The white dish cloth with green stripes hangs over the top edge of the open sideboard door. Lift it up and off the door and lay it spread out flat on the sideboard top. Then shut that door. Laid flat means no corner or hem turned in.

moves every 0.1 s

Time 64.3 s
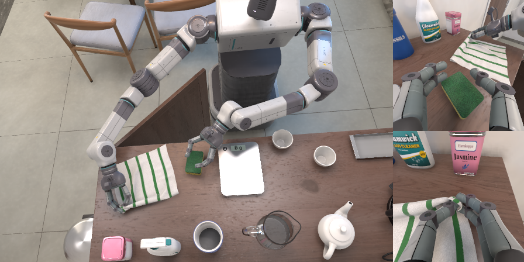C565 R405780300522553418404500474000t500495646i512504647m488501647e422764437 L479764344435540436430500571043t500531646i512470646m488471647e605749413

R497498494499503500500 L524472529505499496500t500502500i500497500m500497500
R499498495 L526470531505499495500t500507500i500493500m500493500
R498498496499502500500 L526468532505499495500t500503500i500497500m500497500
R498497497499502500500 L524472529505498496500t500506500i500494500m500494500
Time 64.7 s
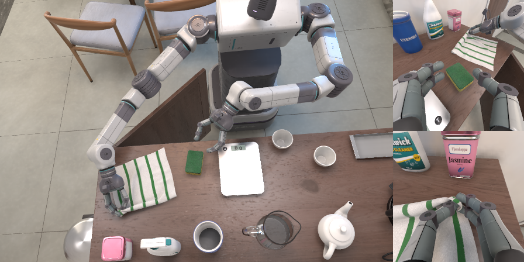C565 R403780298521552417403500476000t500495646i512504647m488501647e425762434 L489753355438548437429500570054t500536646i512465646m488465647e616741413

R499499498499502500500 L521475525504498497500t500503500i500498500m500497500
L515482518503499497500t500504500i500496500m500496500
R500498501 L510487511
L505494506
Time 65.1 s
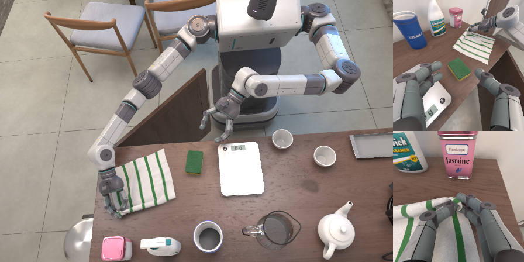C565 R403781296519552417403500477000t500495646i512504647m488501647e426762433 L496746363441553438428500569062t500540646i512461646m488461647e621736414

hold
R502497502
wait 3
R502497503 L500498501
hold
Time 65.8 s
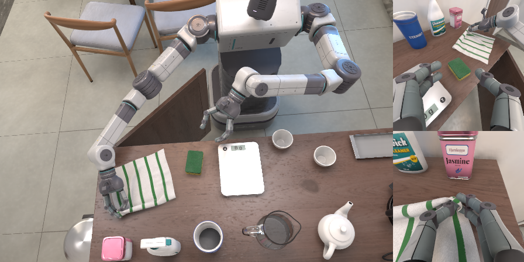C565 R403780296519552417403499477000t500495646i512504647m488501647e426762433 L496746363441553438428500569063t500540646i512461646m488461647e621736414

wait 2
R501497502
Rt500524485
R500497502t500517490i500487493m500488493
R499498502500501499500t500507496i500494497m500496497
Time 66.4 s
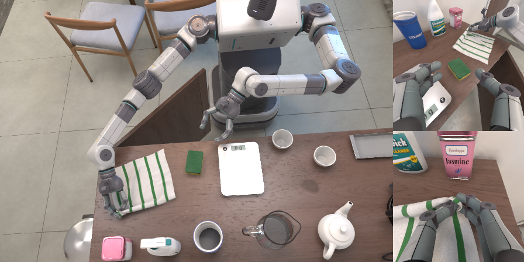C565 R402780296519552417403500477000t500495646i512504647m488501646e426762433 L496746363441553438428500569063t500540646i512461646m488461647e621736414

R499497500500502499500t500494500i500506500m500509500
R499497499499502500500t500498500i500502500m500505500
R499498498499503500500t500492500i500508500m500510500
R499499496499505500500t500496500i500504500m500505500
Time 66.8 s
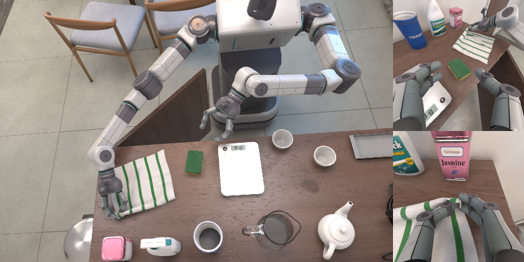C565 R401780295517551416402500481002t500490645i512509647m488509646e427761432 L496746363441553438428500569063t500540646i512461646m488461647e621736414

R500498493498507500500t500493500i500508500m500508500
R500497492497508500500t500498500i500503500m500503500
R500497491497509500500t500493500i500507500m500507500
R500497491498508500500t500497500i500503500m500503500
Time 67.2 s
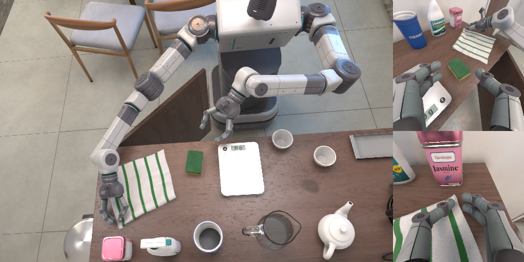C565 R400780291508548413400500491012t500485645i512514647m488514646e428761430 L496746363441553438428500569063t500540646i512461646m488461647e621736414

R500496492498508500500t500492500i500507500m500507500
R501492493498507499500t500497500i500503500m500502500
R501487496498506500500t500493500i500507500m500507500
R502481498498504500500t500498500i500503500m500503500
